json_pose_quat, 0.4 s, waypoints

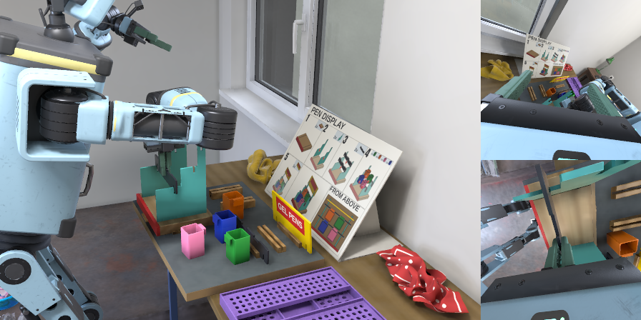R 325 23 171, 0 0 -100, 100 0 0, 4. L 391 250 505, 65 -69 -31, -57 -72 40, 110. Base. Camera -66 -1401 804, 38 85 -38, 92 -40 1
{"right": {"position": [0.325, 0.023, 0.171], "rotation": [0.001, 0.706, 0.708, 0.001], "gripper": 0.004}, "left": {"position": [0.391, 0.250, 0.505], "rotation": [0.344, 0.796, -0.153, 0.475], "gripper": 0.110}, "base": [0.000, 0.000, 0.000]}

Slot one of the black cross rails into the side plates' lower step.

{"right": {"position": [0.325, 0.023, 0.160], "rotation": [-0.001, 0.707, 0.708, 0.002], "gripper": 0.000}}
